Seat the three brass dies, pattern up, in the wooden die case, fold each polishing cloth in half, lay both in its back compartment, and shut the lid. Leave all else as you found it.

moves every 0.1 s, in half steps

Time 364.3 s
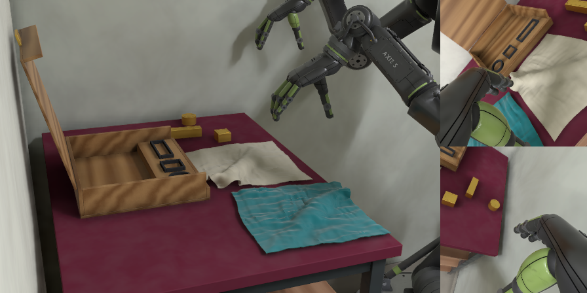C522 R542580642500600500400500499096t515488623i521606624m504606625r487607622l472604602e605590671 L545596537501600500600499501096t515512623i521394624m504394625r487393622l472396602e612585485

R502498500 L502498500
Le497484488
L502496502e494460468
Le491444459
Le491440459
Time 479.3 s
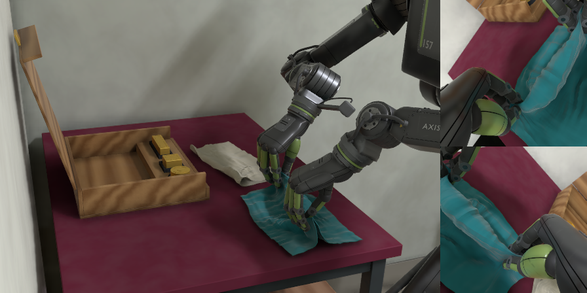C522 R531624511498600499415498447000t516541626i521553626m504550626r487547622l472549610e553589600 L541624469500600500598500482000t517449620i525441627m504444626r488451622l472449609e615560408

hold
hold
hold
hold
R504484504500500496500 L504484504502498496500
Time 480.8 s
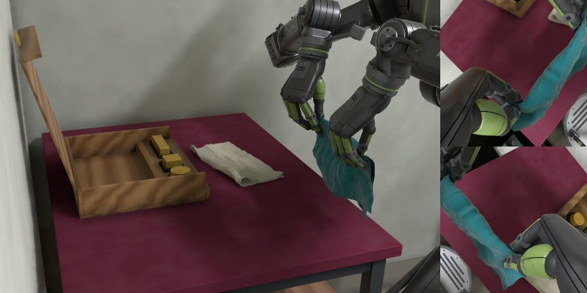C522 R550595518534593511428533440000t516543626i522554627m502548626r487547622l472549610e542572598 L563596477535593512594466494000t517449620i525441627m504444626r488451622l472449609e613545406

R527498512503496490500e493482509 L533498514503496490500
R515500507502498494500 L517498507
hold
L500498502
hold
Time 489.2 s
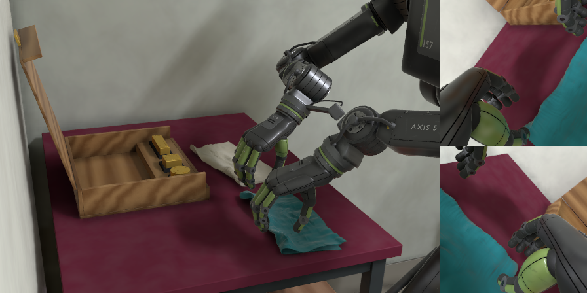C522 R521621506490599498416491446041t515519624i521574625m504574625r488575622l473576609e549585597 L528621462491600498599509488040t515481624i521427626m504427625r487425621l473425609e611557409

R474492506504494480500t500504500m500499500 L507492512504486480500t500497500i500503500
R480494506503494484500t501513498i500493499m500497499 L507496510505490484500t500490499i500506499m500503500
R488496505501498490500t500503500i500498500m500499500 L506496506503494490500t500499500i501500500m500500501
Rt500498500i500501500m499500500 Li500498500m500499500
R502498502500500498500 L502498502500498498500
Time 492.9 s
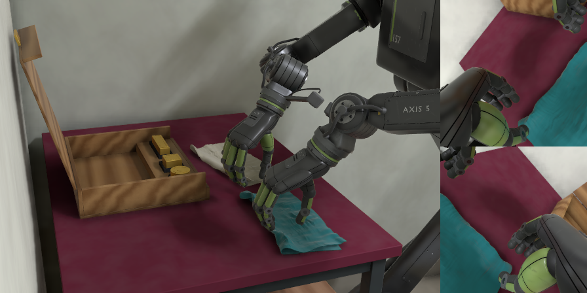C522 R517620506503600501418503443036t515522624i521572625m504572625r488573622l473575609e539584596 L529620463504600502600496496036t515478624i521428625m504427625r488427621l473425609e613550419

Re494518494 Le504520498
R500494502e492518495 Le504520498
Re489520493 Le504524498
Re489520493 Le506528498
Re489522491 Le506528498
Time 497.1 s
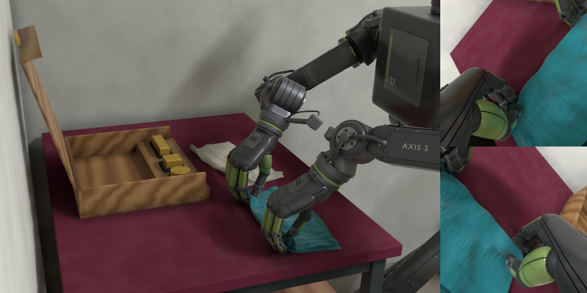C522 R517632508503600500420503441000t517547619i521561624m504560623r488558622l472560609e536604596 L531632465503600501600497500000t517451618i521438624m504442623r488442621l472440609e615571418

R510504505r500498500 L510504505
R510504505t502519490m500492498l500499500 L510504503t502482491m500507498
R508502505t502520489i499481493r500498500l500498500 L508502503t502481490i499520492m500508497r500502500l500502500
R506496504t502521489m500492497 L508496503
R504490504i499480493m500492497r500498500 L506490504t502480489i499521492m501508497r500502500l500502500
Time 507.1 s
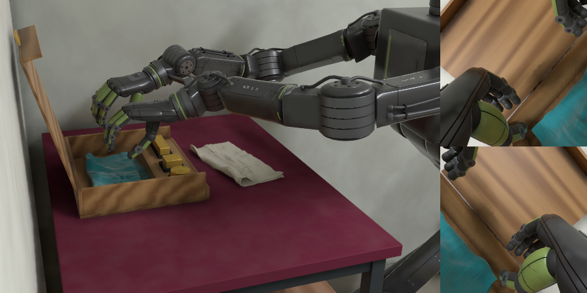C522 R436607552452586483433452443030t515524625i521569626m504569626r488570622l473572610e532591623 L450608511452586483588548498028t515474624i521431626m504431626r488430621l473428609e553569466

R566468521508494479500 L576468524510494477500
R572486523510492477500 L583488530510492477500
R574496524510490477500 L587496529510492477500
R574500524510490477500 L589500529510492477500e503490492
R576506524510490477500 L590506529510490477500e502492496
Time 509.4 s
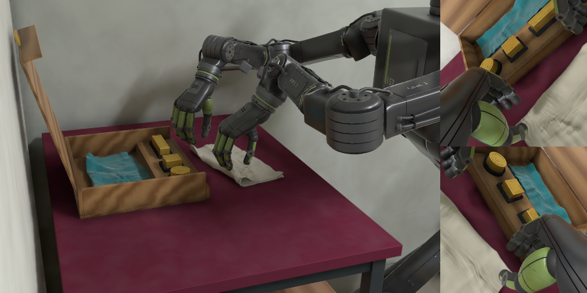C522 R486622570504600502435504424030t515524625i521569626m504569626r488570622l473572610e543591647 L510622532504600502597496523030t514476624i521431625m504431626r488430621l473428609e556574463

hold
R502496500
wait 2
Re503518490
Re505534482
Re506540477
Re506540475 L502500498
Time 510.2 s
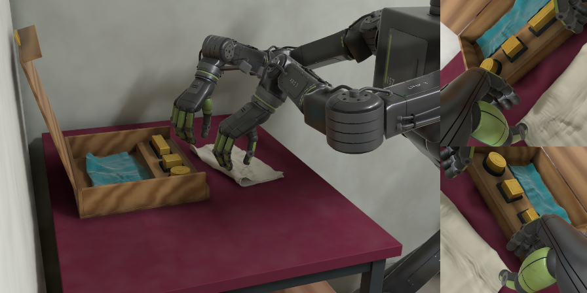C522 R486622570504600502435504424030t515524625i521569626m504569626r488570622l473572610e544597644 L510623532504600502597496523030t514476624i521431625m504431626r488430621l473428609e556574462

hold
hold
hold
R504502498500508502500 L504502500500504502500
R504508498500518502500 L504508500500510502500
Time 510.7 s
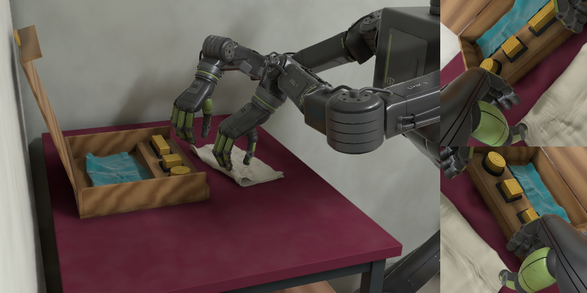C522 R486622570504600502435504424030t515524625i521569626m504569626r488570622l473572610e545600642 L509623532504600502597496522030t514476624i521431625m504431626r488430621l473428609e556574462

R506512498500526502500 L504514498500516502500
R506514496500530502500 L504516498500518502500
R506516496500534502500 L506516500500518502500
R504516496500532502500 L506516500500518502500
R504516498502522502500 L504518500498514500500
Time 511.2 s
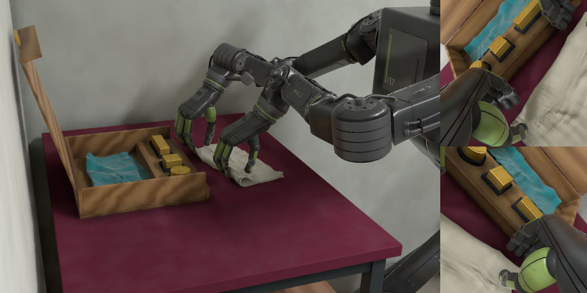C522 R487627570502600501415502447030t515524625i521569626m504569626r488570622l473572610e547604642 L510628532502600501600498506030t514476624i521431625m504431626r488430621l473428609e558577459

R504518498502512502500 L502520498498508500500
R502518500500506502500 L502518500
R502514500 L502514500
R502508500 L502508500
R502504498 L502504498
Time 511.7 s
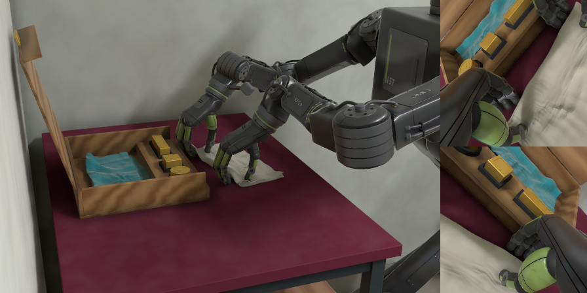C522 R487631570501600501412501452030t515524625i521569626m504569626r488570622l473572610e548606641 L510632532502600500600498502030t514476624i521431625m504431626r488430621l473428609e559579458

L502504498t501500500
hold
Lm500500499
hold
R502504500t501502500i500499500m500499500r500495500l500495500 Lr500504500l500505500
R504504502t501507498i500496499m500497499r500493500l500492500 L504504500t502492499i500504499m500502500r500507500l500507500
R506506502t502515496i499492498m500495498 L506504502t502482496i500510498m500505499r500506500
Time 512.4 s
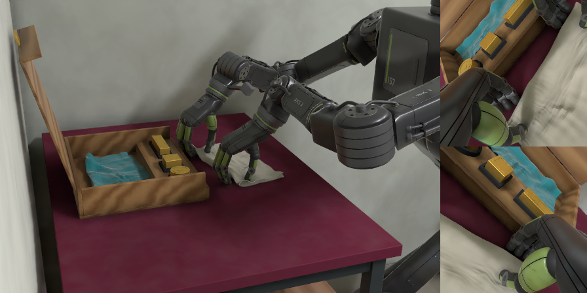C522 R487631570501600501412501452028t515525624i521569626m504568626r488566622l473568610e548606641 L510632532502600500600498502029t514475624i521431625m504431625r488434621l472432609e559579458

R506506502t503525492i499486496m500493497 L508504501t503472491i500515496m500508498
R506506504t503524492i499486496m500494498 L506504502t504467486i499517494m500510497r500502500l500502500
R508504503t503524489i500484495m500493498r500498500l500499500 L506502502t503477489i499513495m500509497r500503500l500503500
R508500505t502516492i500487496m500493498r500497500l500497500 L508498503t503484492i499512496r500504500l500504500
R508502505t501516492i500486495r500497500 L508500503t503484493i500513496m500504500r500504500l500504500
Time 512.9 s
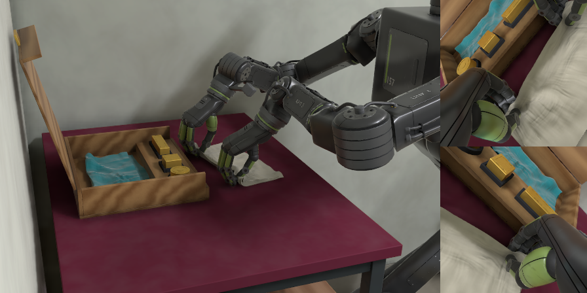C522 R488632570501600501412501452000t518546619i521560624m504559623r488561622l473563610e549606642 L511633532502600500600498502000t516453618i520441623m504442622r488439621l472437609e559580459

R508502503t501517492i499485495m500494499r500497500l500496500 L508500503t503484492i500515495m501504500r500503500l500503500
R508502503i499484494m500494498r500497500 L508500503t503483491i500516494m501505499r500503500l500503500
R508502505t501518491i499483494m500493498r500497500l500497500 L508502503t503482491i499517494m500506498r500503500l500503500
R508504505502500498500i499481494m500493498r500497500l500497500 L508502503i499517494m500506498r500503500l500503500
R508504505t501519490 L508502503t503481490i499518494m500506498
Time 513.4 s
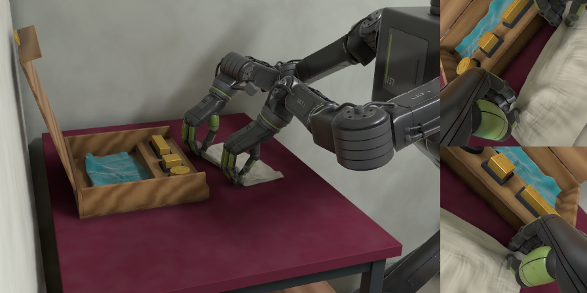C522 R489631571501600500412501452000t518547619i521561625m504557624r488557622l472558610e550606643 L513633533502600500600498502000t516452619i521441624m504444623r488444621l472442609e559580459

R510504505i498480493m501493498r500498500l500498500 L510502503i499519493m501506498r500502500l500502500
R510504505t501521489i498480492m501493497r500498500l500498500 L510502503t503480490m501507498r500502500l500502500
R506502504i499479492m501493497r500498500 L508500503t502480489i497519492r500502500
R504496504r500498500 L506494504t502479489i497520492r500502500l500502500
R504490504m501492497l500499500 L504488502i498521492m500508497
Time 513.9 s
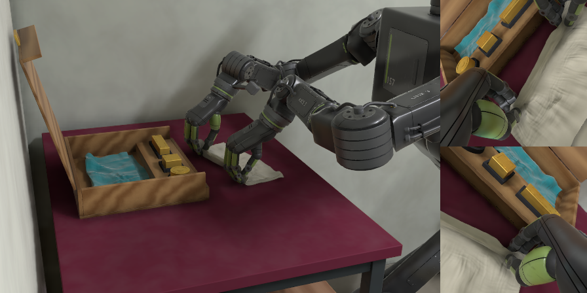C522 R490631571501600501412501452000t518547620i521561626m504556624r488554622l472556610e550606644 L514632534502600500600498502000t516452620i520441625m505445624r488447622l472445609e558580459

R502480502t502522488i499478491r500498500l500499500 L502478500
R502470500m500492497 L502470498t503478488i500522491r500501500l501501500e496478498
R502466498i499478491l500499500 L502468498m500508496r500502500l501502500
R502470498 L502472498t502477488
R502478498t502523487i500477491m501492496l500499500 L502480498l500501500
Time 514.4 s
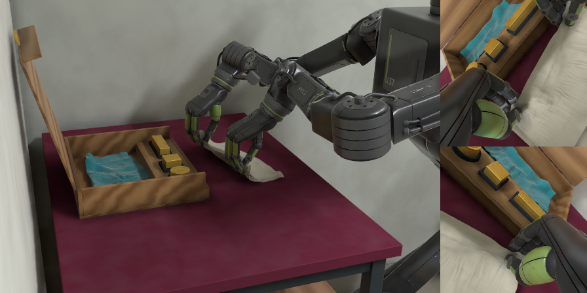C522 R490625572501600501412502452000t517547620i520561626m504555624r488552622l472554610e548604644 L514626534502600500600498502000t517452620i523441626m504447624r487449622l473447609e558576459

R502486498 L502488498t502477487
Rr500499500 Li496523491m501507497l500501500
Lr500501500
L502498500t502477487
Rl500499500 Lm501508496
R502496500 L502496500t501476486i494523490r500501500
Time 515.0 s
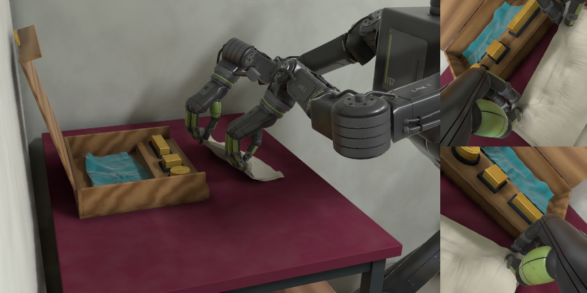C522 R490623572501600501412502452000t517547620i516561626m504554624r488551622l472553610e548603643 L514624534502600500600498502000t518452621i526442627m504448624r488450622l473449609e557575459

R502486500500494502500 L500486498500498502500l500501500
R502470502498488504500 L496470496500496504500
R502448504497482508500 L494448496499492508500
R502430504497474510500 L488430495497490510500
R496422500495474512500 L477422492495492512500e491454511
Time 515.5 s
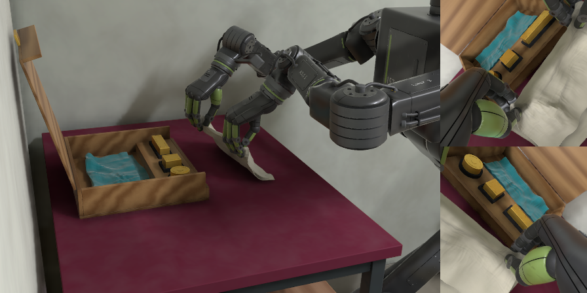C522 R490613572496600499420496440000t518547620i517561626m504554624r488551622l472553610e547599646 L511614533497600499600503508000t517452621i522441627m505448624r488451622l473449609e556570460

R486424495495482512500e492486503 L467426486495496514500e494454504
R469430488495494514500e477478486 L450430478493502515500e502460496
R454438479495504516500 L435440469493508517500e505472490
R442456472493508517500 L425456466493510517500e507482487
R433472469491508519500 L419470464493508519500e507490487
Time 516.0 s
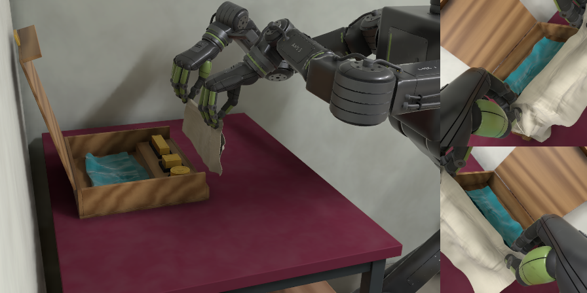C522 R480596568482598494424482437000t518547620i517561626m504554624r488551622l472553610e541593641 L496597527483598494598517504000t517452621i522441627m505448624r488451622l473450609e557561459

R425496468492506521500 L417496464494506521500e502508496
R419510468492504521500 L417512464494502523500e500520498
R419526468494502521500e494510476 L419528466494500523500e496526504
R423538470494500521500e495526462 L423538470494500521500e495532510
R426538474494500523500 L426540474494500521500e495534512
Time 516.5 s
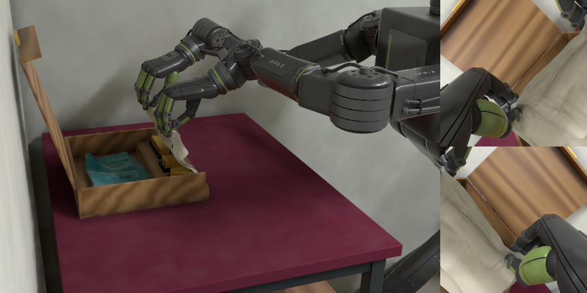C522 R459599561466593488427466441000t518547620i517561626m504554624r488551622l472553610e537596631 L474600519467594489594534500000t517452621i522441627m505448624r488451622l473450609e556565459

R432544473494500521500 L432544475494500521500e493538519
R434544477494500521500 L436546475493500519500e494538521
R436542479493500519500 L438544477493500519500e494538525
R444550478495500516500 L444552478495500516500e492542529
R446542480495502514500 L446546480495500514500e492536533
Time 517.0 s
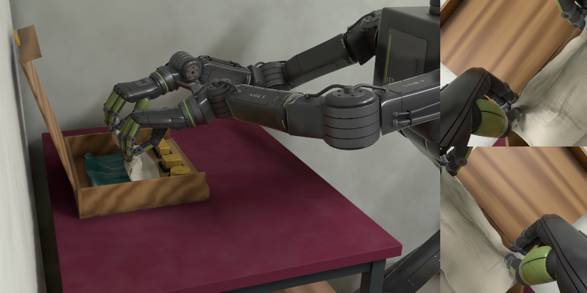C522 R440611554452586483434451443000t518547620i517561626m504554624r488551622l472553610e536601620 L455611512452586483587549498000t517452621i522441627m505448624r488451622l473450609e554574465

R452544482495502512500 L452546482497500512500e493534535
R457540485497500510500 L459544485499500508500
R465536487 L467538488498500504500
R471530488 L473534490
R481520493 L481526491
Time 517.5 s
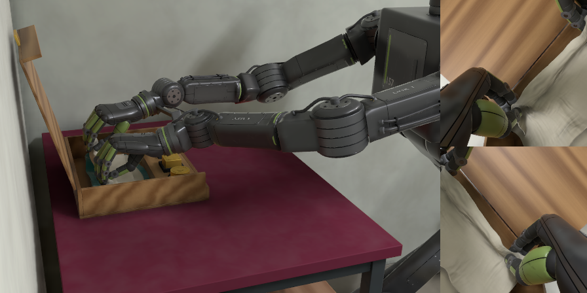C522 R426623549445581480438445444000t518548620i517561626m504554624r488551622l472553610e533598609 L441623507445582481583555496000t517452621i522441627m505448624r488451622l473450609e552581475

R490510497t502522488 L490516495t502476487
R498504498t500514493i503482493m501497498r500503500l500503500 L498506498t501485492i498517493m500503498r500496500l499496500
R502502500t498497501i504493497m500504500r500508500l498509500 Lt499503500i499505497m499495500r500490500l499493500
Rt497484504i503501499m500509501l500513500 Lt498516503i499497498m499490501r500491499l500486500
Rt496482504i503503499m500509501r500508500l501509500 Lt498519504i499496499m500488502r500489500l500489500
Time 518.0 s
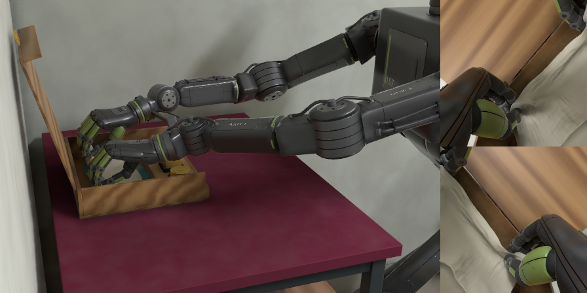C522 R424625548445581481438444445000t517543622i520559625m504558624r488557622l471560610e532597606 L439626506445581481583555496000t517456621i521441625m504444624r488443621l472442609e552583477

Rt497483503m500507501r500507500l501505500 Lt498519504i499494500
Rt499493501i501503501m500502501 Lt499507502i500497501m500497501l500497500
Rt500499500 L502498500t500501500
Rm500499500 Lm500501500
R508496499
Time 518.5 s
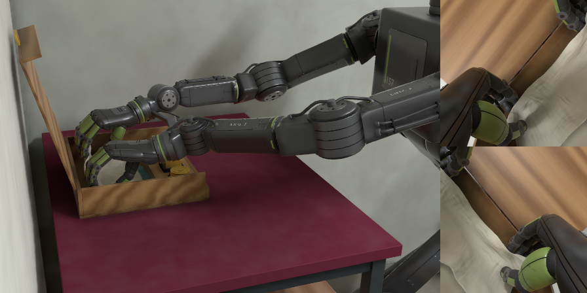C522 R424625548445581481438444445020t515529624i521564626m504564626r488564622l472565610e532597606 L439626506445581481583555496020t515471625i521436626m504436626r487437621l472435609e552583477

Rt500501500 Lt500499500
hold
hold
L504496500
R506492500 L504494500
R506486500 L504486500
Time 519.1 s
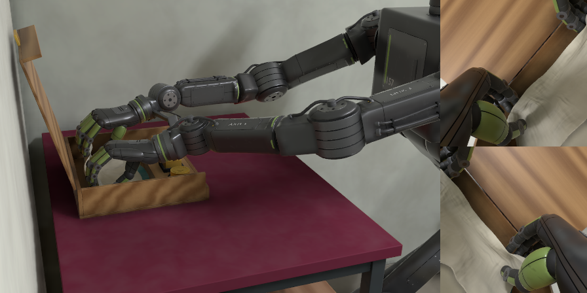C522 R425624548445581481438444445018t515530624i521564626m504563625r488564622l472565610e532597607 L439626506445581481583555496018t515470624i521436626m504437626r487437621l472435609e552583477

R506478502t500494500i500506500m500506500r500506500l501506500 L506478500t500506500i500495500m500495500r500494500l500494500
R510462501 L508464501i500494500m500494500
R516446503500500498500 L512448503502500500500
R529432506501500492500 L523434508504500494500r500498500e502456474
R541422511503500488500 L537428509505500490500e502448468
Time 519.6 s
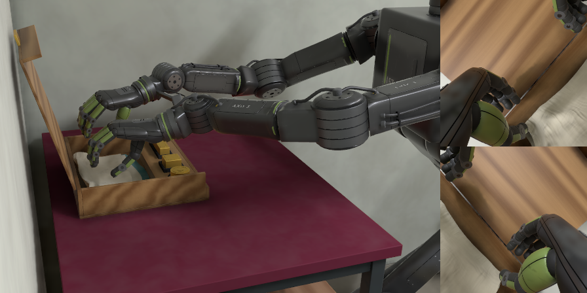C522 R429611549448583481436447444030t515525624i521570626m504569625r488570622l473571610e532596612 L443613508448583482585553497030t515475624i521431626m504431626r487430621l472429609e552577472

R547418508503502488500 L553428512505500486500e509450461
R544416503501504490500 L565434507505500484500e511454459
R531412484494508498500 L576450492505500486500e524462444
R517412467486514505500 L584468475503500488500
R506408453483516511500 L587478461503500490500
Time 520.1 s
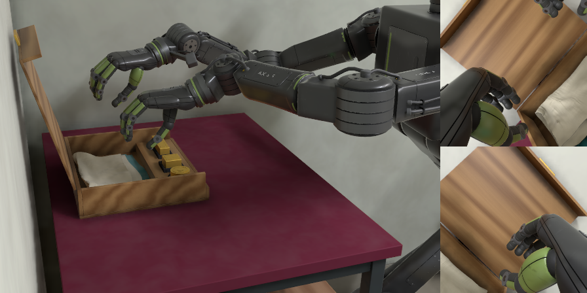C522 R437590547449584481431447451030t515525624i521570626m504569625r488570622l473571610e531591615 L460600507457589485590543499030t515475624i521431626m504431626r487430621l472429609e557565458

R504412450481518515500 L589490455503500492500
R502410448481518515500 L591490455504500494500e551488428
R496412450481518515500 L593488457503500492500
R481418455485514513500 L593490457503500492500
R465424459489510511500 L591488457501500492500
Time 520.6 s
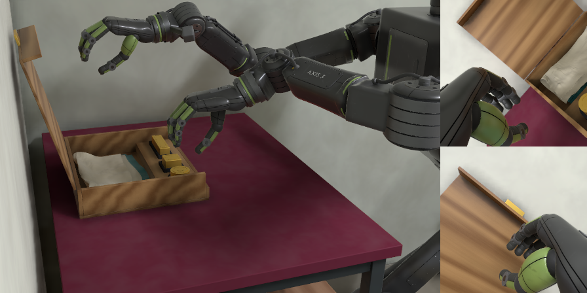C522 R433565533435572476433431474030t515525624i521570626m504569625r488570622l473571610e528587599 L488598494464593488593536500030t515475624i521431626m504431626r487430621l472429609e572563438

R447440466 L589492459501500492500
R438450473498502502500 L587490459501500492500
R449464484 L585492459501500492500e573486454
R465476491 L581490464504500494500
R482488497 L564492473502500494500
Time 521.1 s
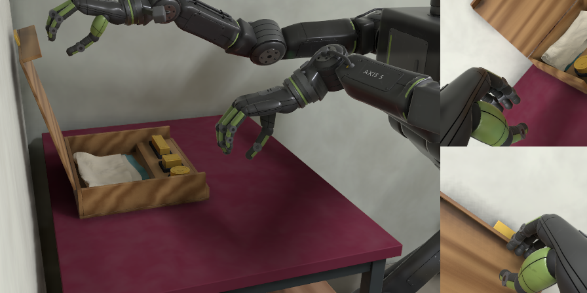C522 R420555526434571477433430476030t515525624i521570626m504569625r488570622l473571610e527566584 L511596483470595490595531501030t515475624i521431626m504431626r487430621l472429609e592561425

L541494483
L519496492500500498500
hold
R502498504
hold
hold
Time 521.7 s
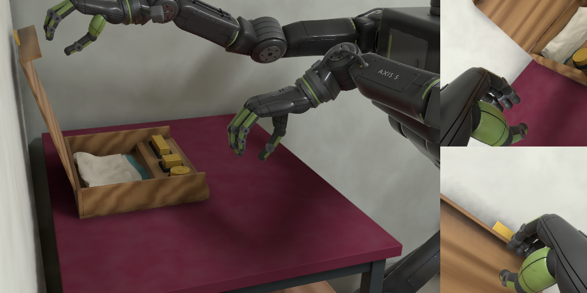C522 R420555526433571476434429476030t515525624i521570626m504569625r488570622l473571610e527565583 L514596481471595490596529501030t515475624i521431626m504431626r487430621l472429609e597560423

hold
R502498506 L500498504
R501498508 L500498506
hold
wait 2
Rt501500500i500501500
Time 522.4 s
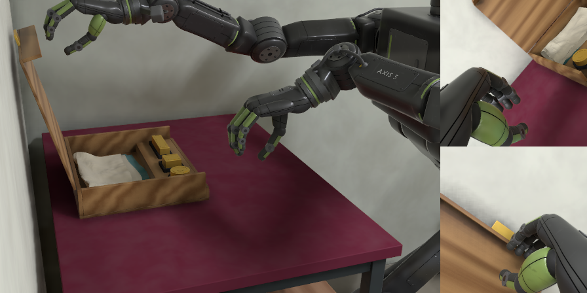C522 R419555527433571476434429476030t515525624i521570626m504569625r488570622l473571610e527565584 L514596482471595490596529501030t515475624i521431626m504431626r487430621l472429609e596560423

Rt520510499i500511501m500508502r500502500
Rt544529490i502542494m500524504r499515502l498507499
Rt550548474i504560482m500558495r497541499l494518497
Rt531559459i504553477m500570480r495563483l489538487
Rt503553458i503532479m500551479r496557474l490541480
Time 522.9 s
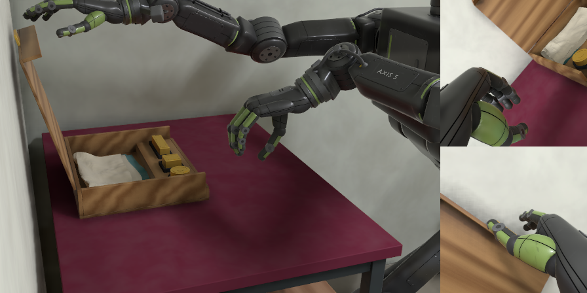C522 R419555527433571476434429476041t571578594i525632608m504636618r484622616l465599603e527565584 L514596482471595490596529501030t515475624i521431626m504431626r487430621l472429609e596560423

Rt488535472i502515487m500523484l493531480
Rt491515488i501504496m500508493r500509492l499510492
Rt494501502i501495505m500491506r500496504l500502498
Rt493491513i501485513m501440519r502466520l502486510
Rt486484517i502480515m501398491r505415509l507448514
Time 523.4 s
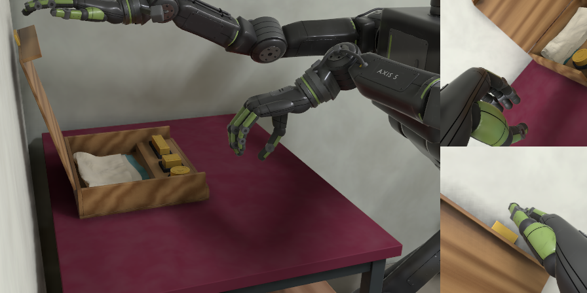C522 R419555527433571476434429476010t556597583i527631609m505611626r484622615l462611595e527565584 L514596482471595490596529501030t515475624i521431626m504431626r487430621l472429609e596560423

Rt478482514i502478514m501409449r507402465l515422487
Rt480487508i501484508m500451442r506434440l514436458
Ri500491504m500490466l512471453
Rt495496501i500496502r500500480
Rt499497500i500498501m500501494r500501494
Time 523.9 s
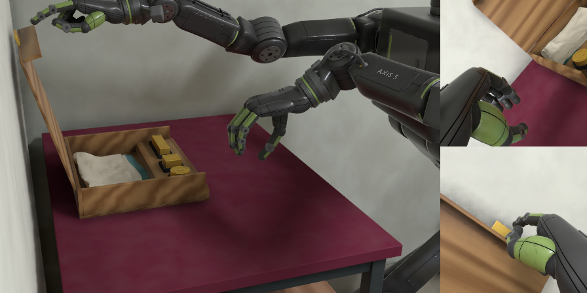C522 R419555527433571476434429476000t533581595i529611620m505539569r490538561l478537558e527565584 L514596482471595490596529501030t515475624i521431626m504431626r487430621l472429609e596560423

R500502502t500497501l500500497
R494510500t500498500
R490516499e503486492
R492524501e502488496 Le498498502
R494526502e500496500
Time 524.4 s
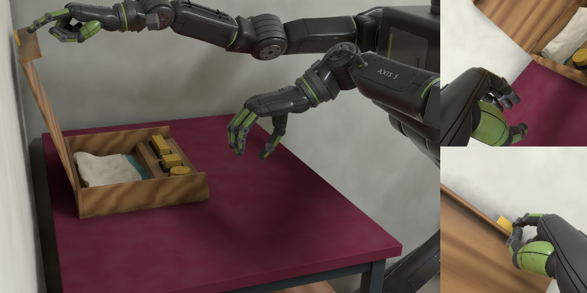C522 R417559526433571476434429476000t533578594i529610621m505540564r490538559l478537555e528563583 L514596482471595490596529501030t515475624i521431626m504431626r487430621l472429609e596560423

R498524504498500500500e498504500
R504512506e499510510 Le500502502
R515502507
R527500512
R541490517i500497501
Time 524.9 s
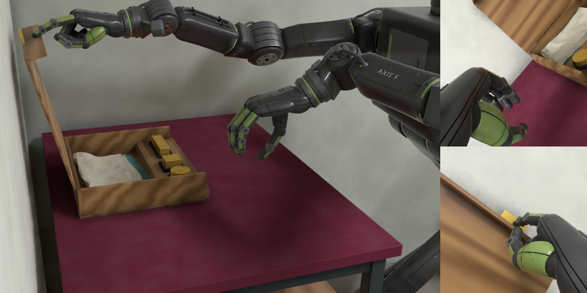C522 R420561527433570476434429476000t533578594i529612620m505540564r490538559l478537555e526568588 L514596482471595490596529501030t515475624i521431626m504431626r487430621l472429609e597560423

R554496524i500497501
R564498527i500497502
R574502526
R581508530i499496502
R585514534i499497501
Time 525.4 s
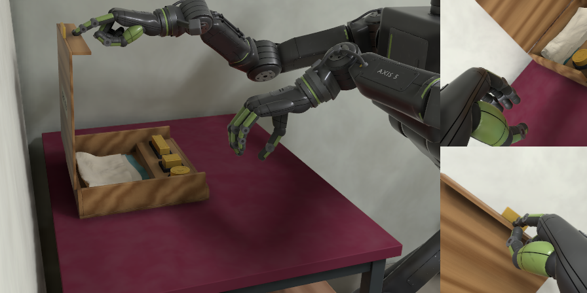C522 R440562534433570476434428477000t533578594i529612621m505540564r490538559l478537555e527583604 L514596482471595490596529501030t515475624i521431626m504431626r487430621l472429609e597560423

R587520533i499495502
R587524533i499496501
R585530534
R581536532
R579542530
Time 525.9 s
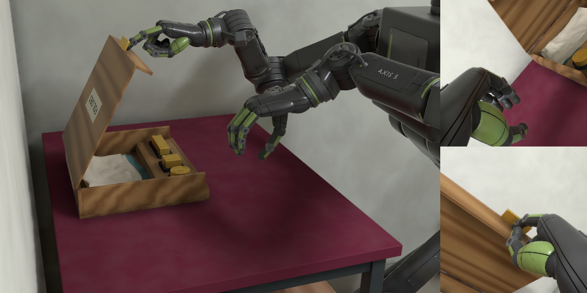C522 R463570543433570476434429476000t533578594i528606622m505540564r490538559l478537555e533597618 L514596482471595490596529501030t515475624i521431626m504431626r487430621l472429609e596560423

R576548528
R572554527
R566562525i501502499e541542543
R560568523i501503499e545542543
R556574522e551544538
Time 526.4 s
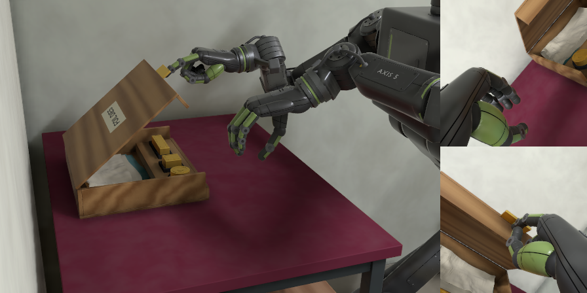C522 R481588549433570476434429476000t533578594i529607622m505540564r490538559l478537555e545609630 L514596482471595490596529500030t515475624i521431626m504431626r487430621l472429609e596560423

R550578518i500505499e555544536
R543582517i500504499e557540534
R539586515i500504499e560538529
R533584514e560534525
R525584510e556528520
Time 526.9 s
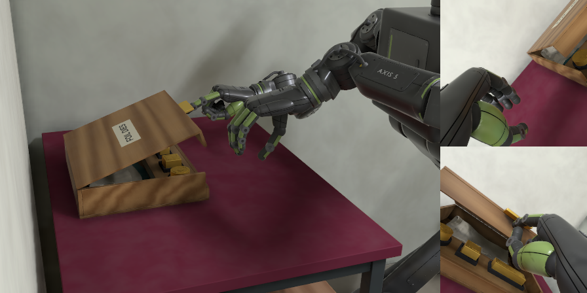C522 R492611553433570476434429476000t533578594i529610622m505540564r490538559l478537555e561620639 L514595482471595490596529501030t515475624i521431626m504431626r487430621l472429609e596560423

R519580507i500503499e549524514
R512570505i500503498
R508560503i500503498
R504546502
R500536500i500501499
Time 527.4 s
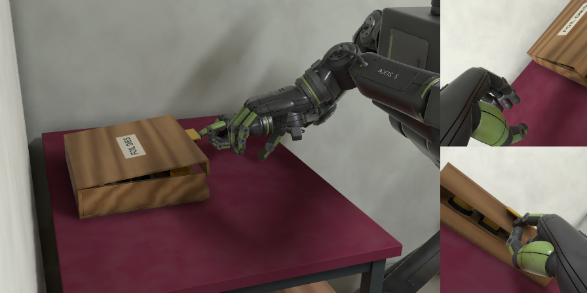C522 R495628554433570476434429476000t533578594i529611621m505540564r490538559l478537555e572626642 L514596482471595490596529500030t515475624i521431626m504431626r487430621l472429609e596560423

R498532500
R498528500
R502522502i500501500
R512514505e509500507
R529498512500502498500i500501500
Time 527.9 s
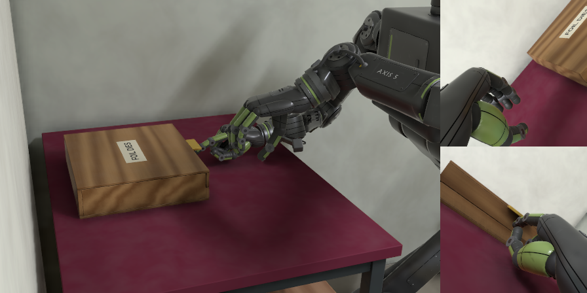C522 R496634555433570476434429476000t533578594i529611621m505540564r490538559l478537555e576628642 L514596482471595490596529501030t515475624i521431626m504431626r487430621l472429609e596560423

R541476517502502496500i500499500
R545446517503500492500
R539422515505500486500
R527410510508500475500e436466499
R517412507510500471500e416464482
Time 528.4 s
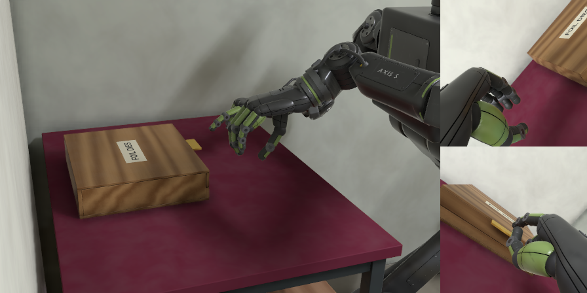C522 R507617559444580480424440474000t533578594i529609621m505540564r490538559l478537555e571622645 L514595482471595490596529501030t515475624i521431626m504431626r487430621l472429609e596560423

R512428503510500475500
R510452501507498481500
R506474502 L502496502
hold
hold
